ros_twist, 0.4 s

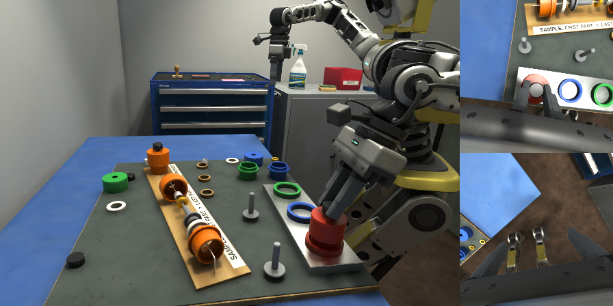R 390 -160 1044, 0 0 -100, 0 -100 0, 110. L 182 495 928, 37 16 -92, 38 -92 0, 24. Base. Camera 218 941 1170, 28 -89 -35, -95 -30 3

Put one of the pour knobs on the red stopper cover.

right_twist: {linear: {x: 0.000, y: 0.000, z: 0.000}, angular: {x: 0.00, y: 0.00, z: 0.00}}
right_gripper: {position: 0.110}
left_twist: {linear: {x: 0.000, y: -0.001, z: 0.034}, angular: {x: 0.00, y: 0.00, z: 0.00}}
left_gripper: {position: 0.035}
cmd_vel: {linear: {x: 0.000, y: 0.000}, angular: {z: 0.000}}
